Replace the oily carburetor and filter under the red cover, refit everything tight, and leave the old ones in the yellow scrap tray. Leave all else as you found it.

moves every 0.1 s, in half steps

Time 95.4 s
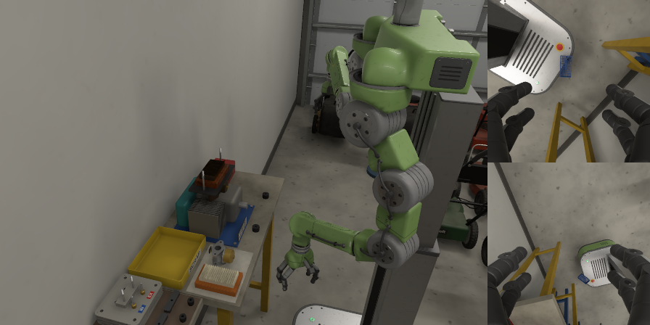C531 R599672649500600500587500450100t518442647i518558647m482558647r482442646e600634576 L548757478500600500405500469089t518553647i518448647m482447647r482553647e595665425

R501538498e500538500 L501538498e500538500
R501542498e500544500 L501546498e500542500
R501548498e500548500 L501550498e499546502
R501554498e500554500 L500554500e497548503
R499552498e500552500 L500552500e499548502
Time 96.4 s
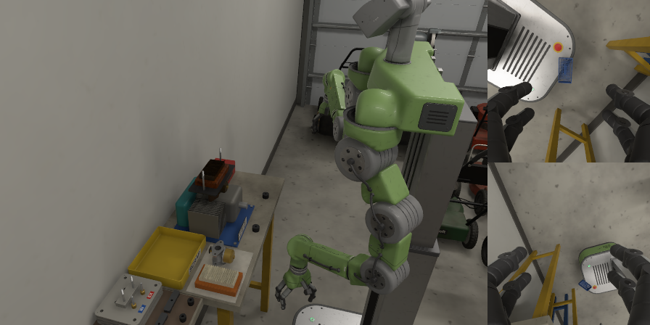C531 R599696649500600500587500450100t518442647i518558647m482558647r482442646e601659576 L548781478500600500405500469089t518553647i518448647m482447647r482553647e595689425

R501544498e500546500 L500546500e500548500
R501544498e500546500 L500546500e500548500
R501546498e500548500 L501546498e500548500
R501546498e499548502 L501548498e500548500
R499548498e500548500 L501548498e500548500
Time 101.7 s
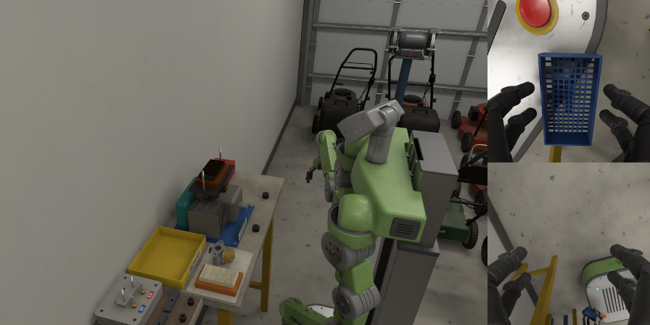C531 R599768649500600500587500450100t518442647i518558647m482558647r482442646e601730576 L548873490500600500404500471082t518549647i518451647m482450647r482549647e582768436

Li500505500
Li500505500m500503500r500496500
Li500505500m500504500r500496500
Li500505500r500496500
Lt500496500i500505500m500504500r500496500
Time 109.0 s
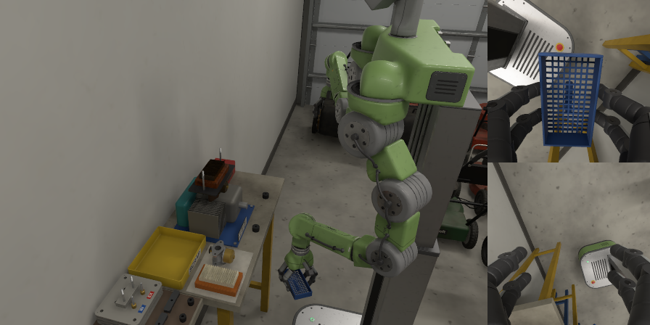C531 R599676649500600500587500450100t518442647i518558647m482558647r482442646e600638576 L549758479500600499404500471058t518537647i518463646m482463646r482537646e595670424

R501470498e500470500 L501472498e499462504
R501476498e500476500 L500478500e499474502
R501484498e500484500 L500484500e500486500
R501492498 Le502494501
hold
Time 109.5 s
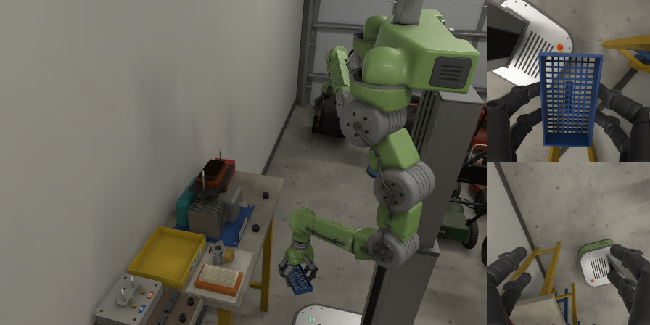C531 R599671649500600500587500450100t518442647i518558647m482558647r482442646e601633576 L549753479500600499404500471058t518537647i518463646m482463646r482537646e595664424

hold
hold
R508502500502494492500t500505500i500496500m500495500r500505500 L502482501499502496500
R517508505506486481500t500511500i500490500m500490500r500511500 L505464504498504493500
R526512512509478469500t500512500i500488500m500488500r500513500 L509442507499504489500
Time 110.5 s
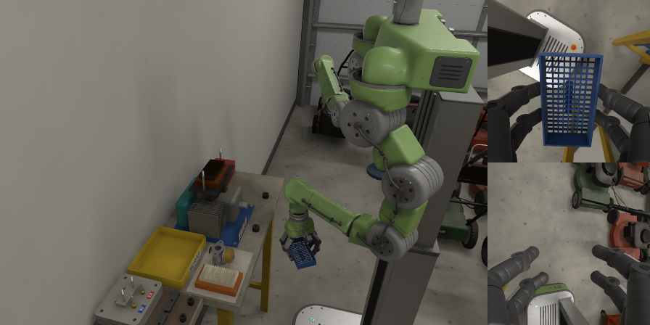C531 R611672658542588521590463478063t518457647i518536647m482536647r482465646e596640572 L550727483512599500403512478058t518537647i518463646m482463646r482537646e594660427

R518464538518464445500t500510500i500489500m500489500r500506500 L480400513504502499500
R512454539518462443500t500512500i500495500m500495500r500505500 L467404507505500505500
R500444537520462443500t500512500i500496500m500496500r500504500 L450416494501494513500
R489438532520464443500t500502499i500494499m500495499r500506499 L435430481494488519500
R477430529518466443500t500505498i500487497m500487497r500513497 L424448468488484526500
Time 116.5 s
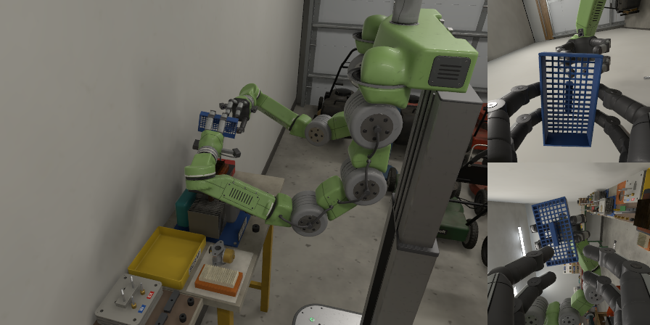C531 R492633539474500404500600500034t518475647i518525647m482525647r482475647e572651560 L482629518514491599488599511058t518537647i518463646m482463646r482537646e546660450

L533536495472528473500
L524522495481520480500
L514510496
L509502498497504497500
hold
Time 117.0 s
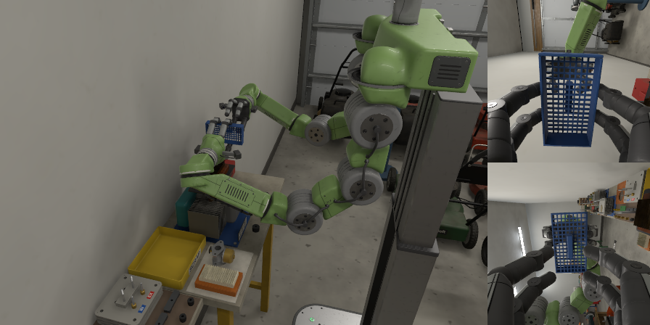C531 R492633539474500403500600500034t518475647i518525647m482525647r482475647e572651560 L486633517525500597500600500058t518537647i518463646m482463646r482537646e543659450

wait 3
R504500499
L504498499
R504500499
hold
hold
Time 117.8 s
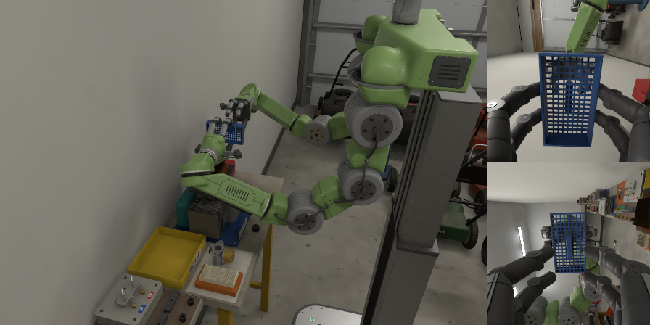C531 R492633539474500403500600500034t518475647i518525647m482525647r482475647e573651560 L486633517525500597500600500058t518537647i518463646m482463646r482537646e543659450

hold
R497500482502498501500t500502499i500497499m500497499r500503499
R492500464502496501500t500507498i500491497m500491497r500510497
R488498455502496501500t500502499i500497499m500497499r500503499
R489498457502498501500t500506499i500492498m500492498r500509498
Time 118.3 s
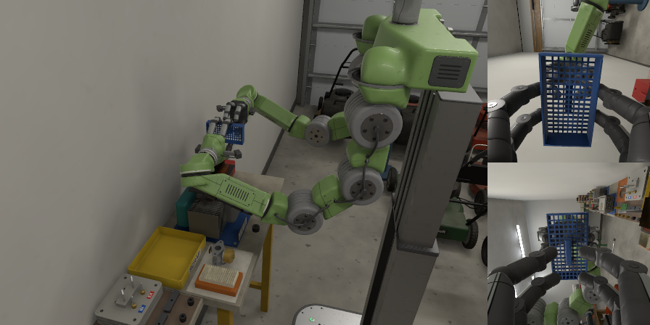C531 R490633532476501403500600501025t518479645i518520645m482520645r482481645e572651558 L486633517525500597500600500058t518537647i518463646m482463646r482537646e543659450

R492500462502498501500t500498502i500503502m500504502r500496502
R495500467m500504502
R496500472t500496501
R496498476
R500498485r500499500
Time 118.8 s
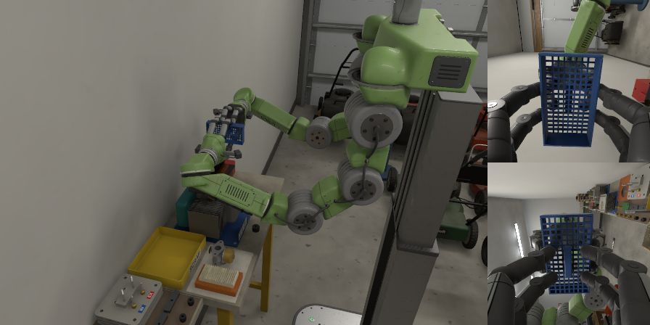C531 R488633525477501403500600501029t518477647i518522647m482523647r482478647e571652556 L486633517525500597500600500058t518537647i518463646m482463646r482537646e543659450

R502498494
hold
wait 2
R501498498500502500500t500503500i500497500m500497500r500503500
R501498496t500505500i500495500m500495500r500506500
R501498496t500505500i500495500m500495500
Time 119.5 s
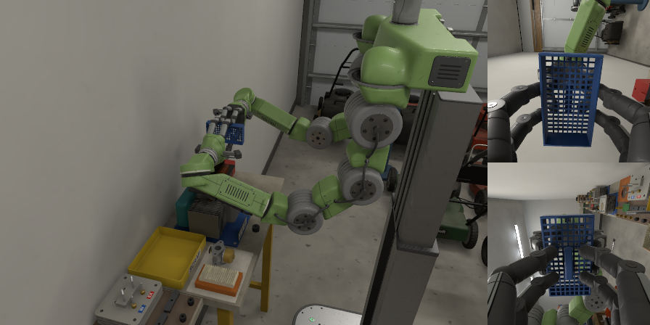C531 R488633524476501403500600501023t518480647i518519647m482520647r482481647e572652555 L486633517525499597500600500058t518537647i518463646m482463646r482537646e543659450

Rt500505500i500495500m500495500r500505500
Rt500505500i500495500m500495500r500505500
Rt500505500i500495500m500495500r500505500
Rt500505500i500495500m500495500r500505500
Rt500505500i500495500m500495500r500505500
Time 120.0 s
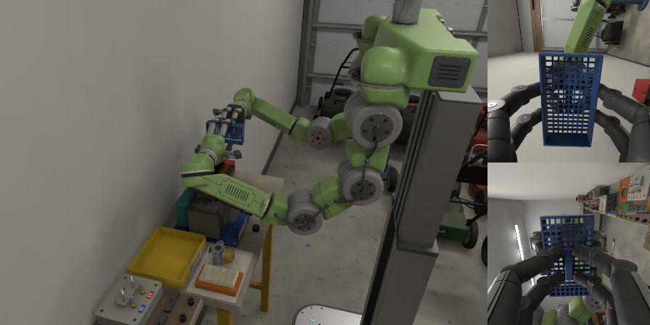C531 R488633524476501403500600501009t518488647i518513647m482513647r482487647e572652555 L486633517525499597500600500058t518537647i518463646m482463646r482537646e543659450

Rt500505500i500495500m500495500r500505500
Rt500500499i500499500m500499500r500503500
Rt500510495i500485493m500485493r500515493
Rt500520489i500471483m500471483r500528483
Rt500528484i500462474m500462474r500537474 Lt500485497i500522495m500521497r500479496
Ri500463475m500463475r500536475 Lt500495499i500508499m500507499r500493499
Rt500526485r500535477 Lt500501500i500499500m500499500r500501500
Rt500525485 Lt500501500i500499500m500499500r500501500
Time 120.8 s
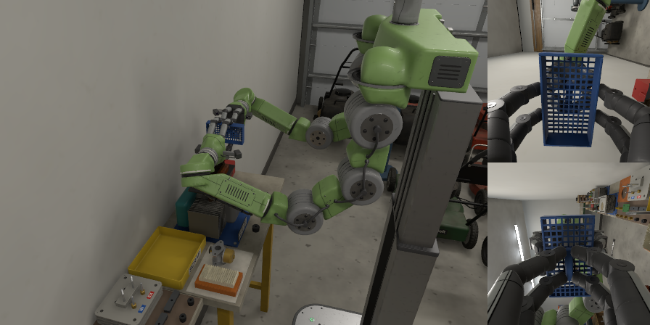C531 R488633524476501403500600501003t518491646i518510646m482510646r482491646e572652555 L486633517525500597500600500062t518539647i518462646m482461647r482539646e543659450

Rm500464476 Lt500501500i500498500m500498500r500501500
Lt500502500i500498500m500498500r500502500
Lt500505500i500494500m500494500r500505500
Lt500511500i500489500m500490500r500511500
Lt500514500i500485500m500485500r500515500
Lr500511500
hold
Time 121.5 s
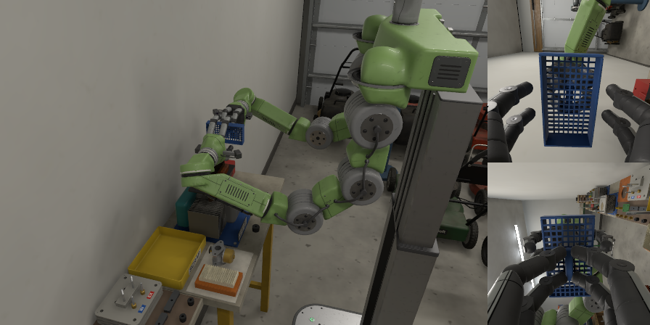C531 R488633524476501403500600501003t518491646i518510646m482510646r482491646e572652555 L486633517525500597500600500088t518553647i518449647m482449647r482552647e543659450

hold
hold
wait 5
L503498497
L499496483
L493494465
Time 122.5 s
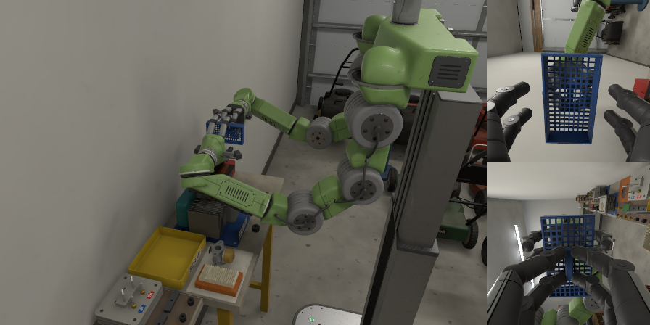C531 R488633524476501403500600501003t518491646i518510646m482510646r482491646e572652555 L486633516525499597500600500095t518555647i518445646m482444647r482555647e543659449

L487490451
L485488444
L488490449
L493492460
L498494479
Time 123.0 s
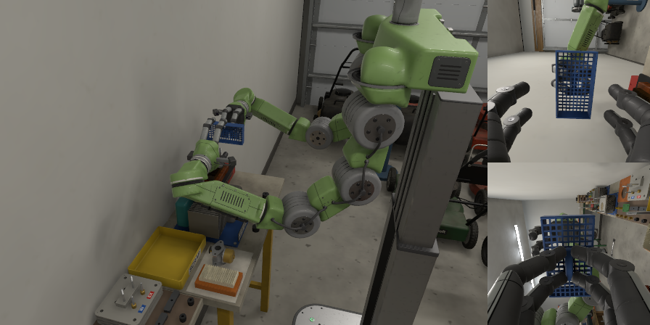C531 R488633524476501403500600501003t518491646i518510646m482510646r482491646e572652555 L482631502525499597500600501095t518555647i518445646m482444647r482555647e539657446

hold
hold
hold
hold
R496490501495508509500 L497498503506496508500
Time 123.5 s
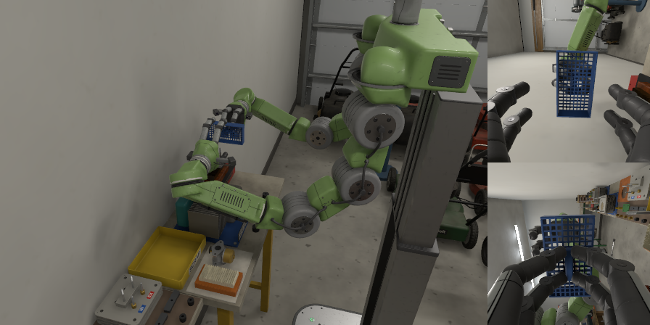C531 R488633524476501403499600501003t518491646i518510646m482510646r482491646e572652555 L482631502525499597500600501095t518555647i518445646m482444647r482555647e539657445

R489478501491516516500 L492498506512488516500
R484462506483524522500 L485494508518480526500
R482444513476530526500 L481488509524472532500
R482428526465534527500 L475476507531464536500
R485418537459536526500 L470466502535458537500
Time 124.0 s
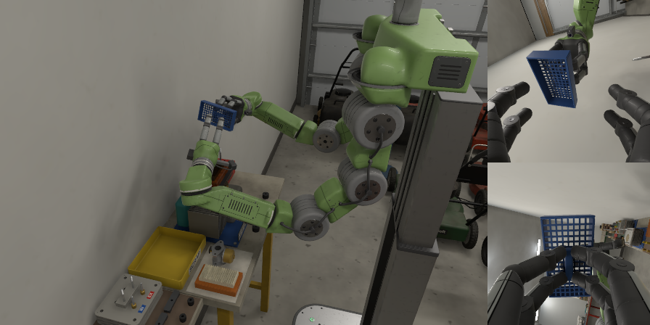C531 R482619528456475414477596484003t518491646i518510646m482510646r482491646e578654553 L476627504505483598471594517095t518556647i518445646m482444647r482555647e546660446

R495418546453532520500 L468454489538456536500
R504420553449528517500e534500485 L469446479541454532500e525510501
R511422557449520512500e522498490 L470436466542452529500e543510504
R516424561447514510500e524498488 L473430455543452525500e529506502
R525430563445506509500 L480426446544456519500e534508504
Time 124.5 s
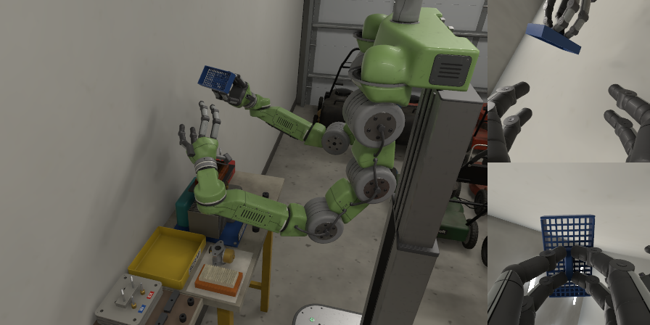C531 R483598543446438443461578451003t518491646i518510646m482510646r482491646e585654549 L467610496477449583439574528095t518556647i518445646m482444647r482555647e555663446

R531434565443500509500 L487422442546462515500
R537438567443492511500 L495422438544468513500
R541440566442484513500 L502422436542476512500
R545444567444478515500 L510422436542484512500
R550448566447474518500 L516420438542488512500
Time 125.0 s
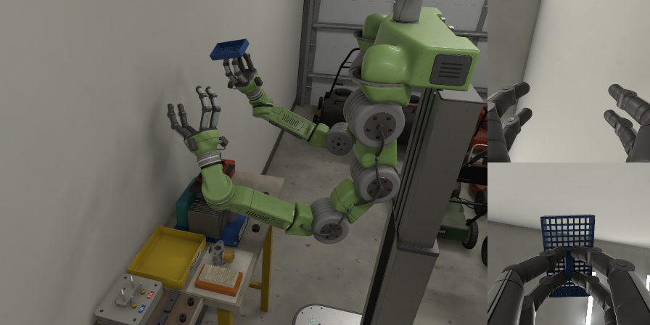C531 R493582562458413474464542416003t518491646i518510646m482510646r482491646e588654548 L466590479469420552424554537095t518556647i518445646m482444647r482555647e559664447

R553454569448470522500 L522422438542494514500
R554460574447468524500 L527424435541498516500
R552468579447468524500 L526430431544500515500
R549476583447468524500 L524438424548502514500
R546488586447468526500 L518448416553504511500
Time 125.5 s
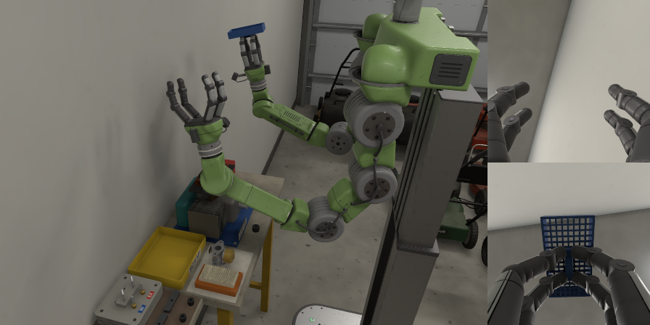C531 R505574583479403508487494401003t518491646i518510646m482510646r482491646e588653548 L472572461479404517419527552095t518556647i518445646m482444647r482555647e556663448

R541498589449466527500 L511458410554506509500
R537508590448466529500 L500474404557506506500
R532516590447468531500 L491486402560506503500
R527528589447468531500 L481502405561508497500
R521538585448468529500 L474516409560508492500
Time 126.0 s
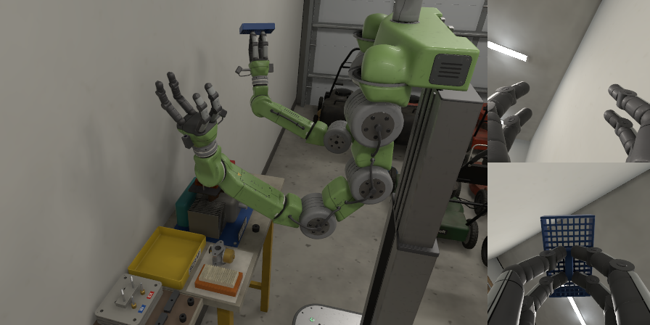C531 R513577605493410543518456412003t518491646i518510646m482510646r482491646e587652549 L470568438481405475421500562095t518556647i518445646m482444647r482555647e551661449

R516548582447468531500 L466530415559508490500
R511556578447470531500 L460540422558508487500
R506562573449472531500 L453552432556508485500
R500570565450474529500 L450562442554508480500
R494578557450474529500 L448570456552508478500
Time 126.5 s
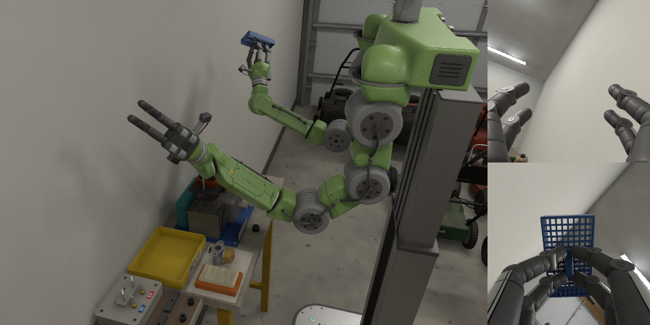C531 R514593625497436577551433446003t518491646i518510646m482510646r482491646e586651549 L458580418468430436424479562095t518556647i518445646m482444647r482555647e547658450

R491582552450476529500 L447574466551508475500
R490584543452478528500 L448578477549506473500
R490588537454482529500 L450582486548506470500
R490592528454486529500 L455586496548506470500
R491592523454488530500 L462588502548506470500
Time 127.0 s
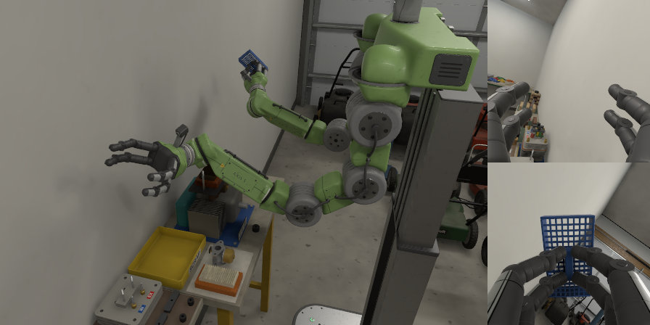C531 R511617637493471595575435486003t518491646i518510646m482510646r482491646e586650549 L444602412452471417422472555095t518556647i518445646m482444647r482555647e543654453

R495592517451492532500 L472590511551504469500
R497594512451496532500 L480590517553502469500
R499594504451502532500 L490590526552500471500
R499596498452504530500 L496588534552500471500
R497594489450506529500 L504586543552500471500
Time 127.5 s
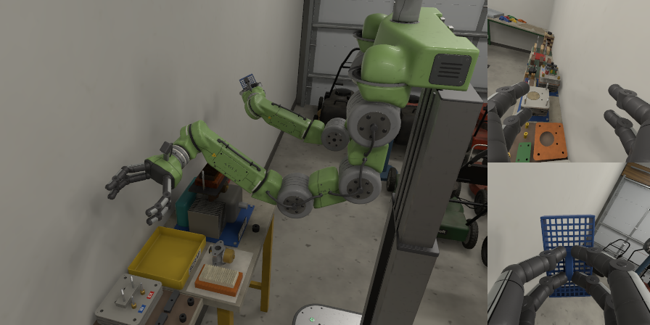C531 R509645639494515599591461512003t518491646i518510646m482510646r482491646e584650549 L439630419450527418414471542095t518556647i518445646m482444647r482555647e538649455

R497592480451508527500 L510578551550500471500
R498588472451512527500 L516572559548500470500
R497588466449512525500 L521566566548500470500
R496584457450514523500 L525558572548500472500
R495580451451514519500 L528552577546500471500
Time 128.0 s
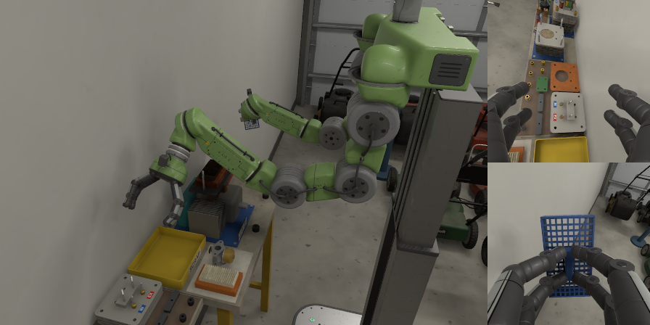C531 R508670630496555584599489512003t518491646i518510646m482510646r482491646e582649550 L444649436462569439408478531095t518556647i518445646m482444647r482555647e533643458

R496574443451516517500 L533542580546500471500
R495570436449516517500 L536534583543500473500
R493564431450518515500 L538526586543502473500
R492558425451518513500 L539518588543502475500
R492550419451518511500 L541508589541502474500
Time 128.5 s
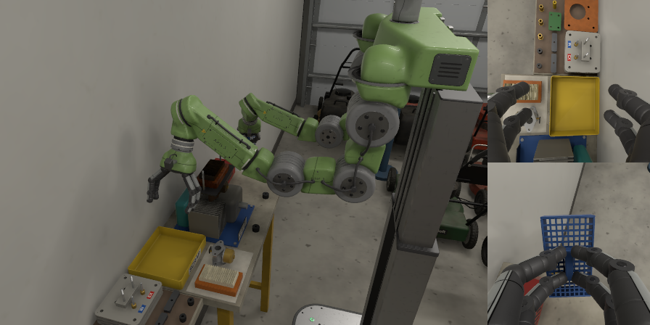C531 R506688611498585553600504498003t518491646i518510646m482510646r482491646e579648551 L453657460481594470404489527095t518556647i518445646m482444647r482555647e531635460

R493544417450518508500 L542502587539500474500
R494534413450518507500 L541496581536500477500
R494528411451520505500 L538492571533500480500
R493518415453518503500 L530490554525502484500
R495512422458516502500 L521490537518502488500
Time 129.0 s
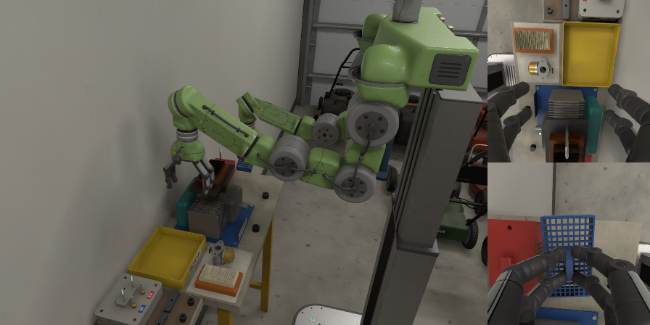C531 R504696590499598518598504481003t518491646i518510646m482510646r482491646e576647552 L461656478497600495403498526095t518556647i518445646m482444647r482555647e532623460

R497506439468512501500 L511494520510500495500
R498502456477508500500
R498500477487504501500
hold
R502498499
L504498499
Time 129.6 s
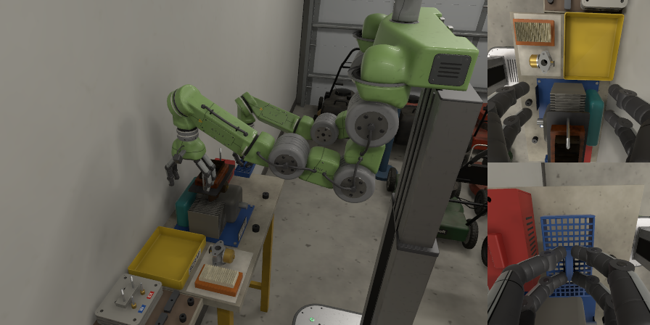C531 R503697580499600500597501474003t518491646i518510646m482510646r482491646e575647552 L462656481500600500403500526095t518556647i518445646m482444647r482555647e532621460

hold
hold
R504510501 L505492510
R504528501 L509488526
R504558501 L516496552e502484521
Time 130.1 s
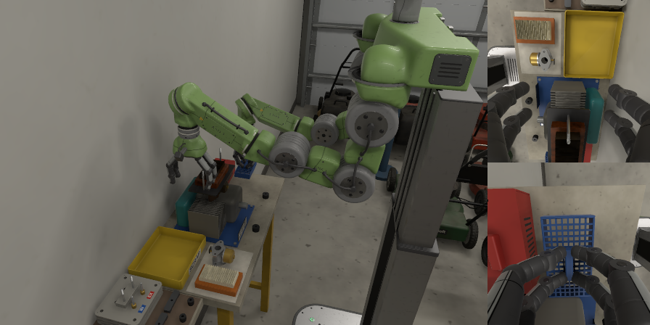C531 R503700580499600500597501474003t518491646i518510646m482510646r482491646e575648552 L463655483499600500403500526095t518556647i518445646m482444647r482555647e532620461

R504578501501500498500 L524508576501500498500
R504576501 L528516589e504502537
R502556501e498516499 L529518594e504502538
R502542501e500494500 L529518596502502501500e505500539
R502528499 L528516591e502502542
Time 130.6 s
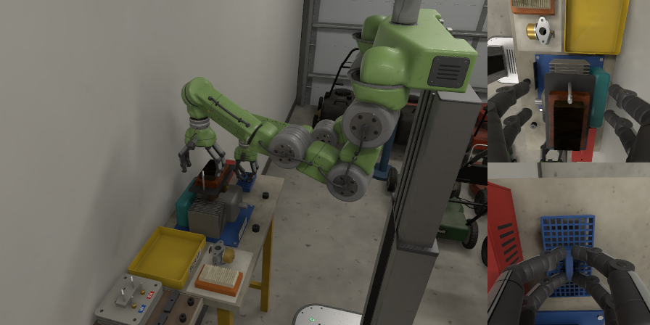C531 R504717580501600500597499474003t518491646i518510646m482510646r482491646e576652552 L469658506500600499404501527095t518556647i518445646m482444647r482555647e534619470

R502516499 L529518587e499506541
L525518578
R502500499 L518518555
L510522530
L505516512
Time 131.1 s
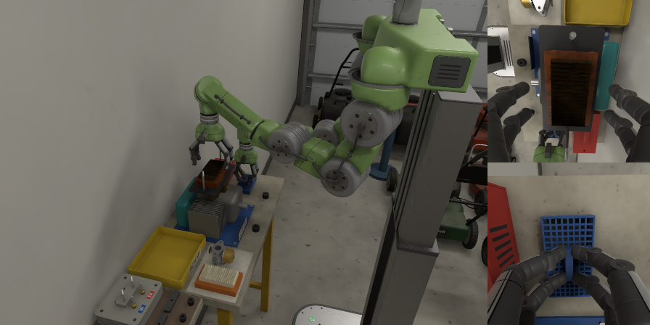C531 R504719580500600500597500474003t518491646i518510646m482510646r482491646e576653552 L474664523500600500404501527095t518556647i518445646m482444647r482555647e534622479

hold
hold
hold
hold
hold
L501498496
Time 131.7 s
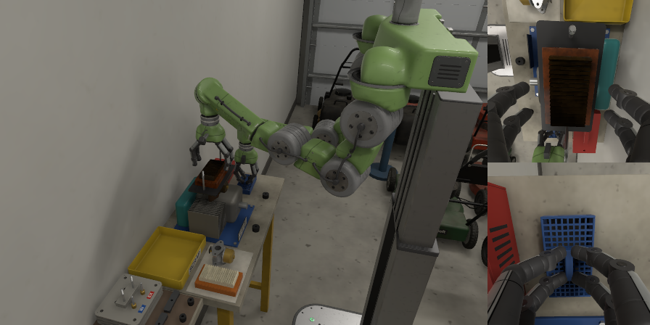C531 R504719580500600500597500474003t518491646i518510646m482510646r482491646e576653552 L474665524500600500404500527095t518556647i518445646m482444647r482555647e534622479

hold
hold
hold
L502512499500502500500
L502526499
L503534497
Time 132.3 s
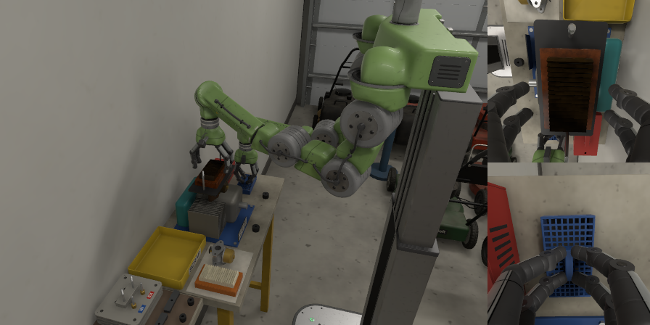C531 R504719580500600500597500474003t518491646i518510646m482510646r482491646e576653552 L474668524500600500404500528095t518556647i518445646m482444647r482555647e534624479

L503534497
L502534499
L502530499t500495500i500503500m500502500r500497500
L501516498t500493500i500506500m500505500r500495500
Lr500495500
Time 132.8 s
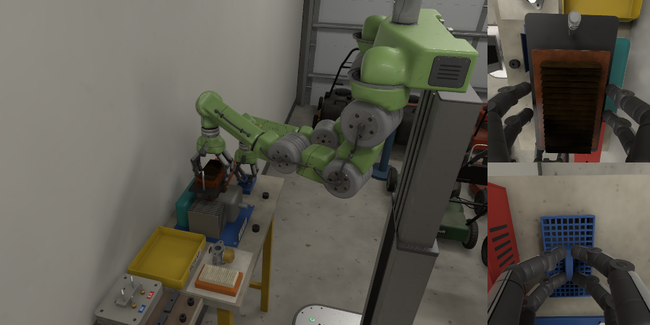C531 R504719580500600500597500474003t518491646i518510646m482510646r482491646e576653552 L474675524501600500404500528088t518551647i518447646m482446647r482553646e534629478

Lt500498500i500506500m500505500r500495500
Li500506500m500505500r500495500
Lt500499500i500506500m500505500r500495500
Rt500524486i500463474 L502500499t500498500i500505500m500505500r500495500
Lt500497500i500505500m500505500r500495500
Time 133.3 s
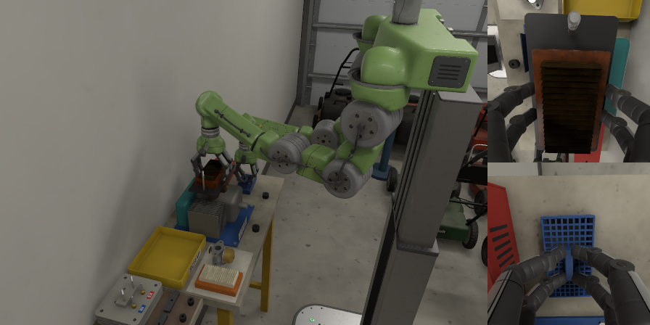C531 R504719580500600500597500474003t518491646i518510646m482510646r482491646e576653552 L474675524500600500404500528078t518548647i518455646m482453647r482546646e534629478

Lt500496500i500500501m500505500r500499500
Lm500501500
Lt500498500i500506500m500505500r500494500
Lt500491500i500517498m500516499r500483499
Lt500484498i500527495m500526496r500473496
Lt500482498i500528495m500528495r500471495
Li500527496
Rt500519490i500470482m500471483r500528484 L501494496
Rt500507497i500489495m500489496r500510496 L501478496r500472496
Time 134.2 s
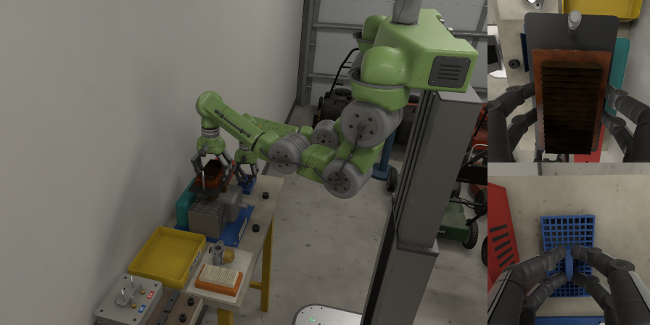C531 R504719580500600500597500474003t518491646i518510646m482510646r482491646e576653552 L474675524500600500404500528072t518545647i518457647m482457646r482545646e534629478

Rt500499500i500501500m500501500r500499500 L502456499
Rt500499500m500501500r500499500 L502438501
Rt500499500i500501500m500501500r500499500 L501432498
R502500499t500498500i500502500m500502500r500498500 L498430491
R502496499t500494500i500506500m500506500r500494500 L494434486500498500500
